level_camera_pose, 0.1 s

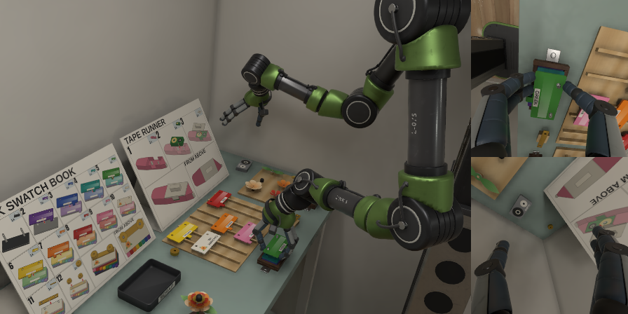R 83 643 1518, -37 90 23, -85 -22 -49, 126, tips 0 -75 146, 12 74 147, -12 74 147. L 180 809 1033, -1 100 0, -92 0 38, 42, tips 0 29 145, 12 -29 146, -12 -31 146. Base. Camera 1675, 4 46 89, 100 -9 0
R521661630463590523415478451126t500500500i500500500m500500500 L545702508499600500408500538042t500500500i500500500m500500500 B500500500

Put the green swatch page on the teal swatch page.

L545705508499600500408499538027t500490498i500509498m500508498
